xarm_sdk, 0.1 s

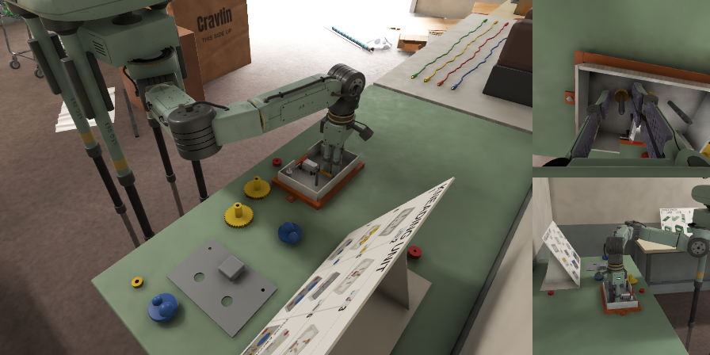R 700 211 24, 0 0 -100, 16 -99 0, 34. Base. Camera 1060 -445 622, -52 54 -66, 74 67 -3
arm.set_servo_cartesian([700.3, 211.2, 24.3, 180.0, -0.2, 9.2])
arm.set_gripper_position(239)
base.move(0.0, 0.0, 0.0)

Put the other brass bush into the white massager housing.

arm.set_servo_cartesian([700.3, 211.2, 25.3, 179.9, 0.1, 9.3])
arm.set_gripper_position(252)
base.move(-0.1, 0.0, 0.0)
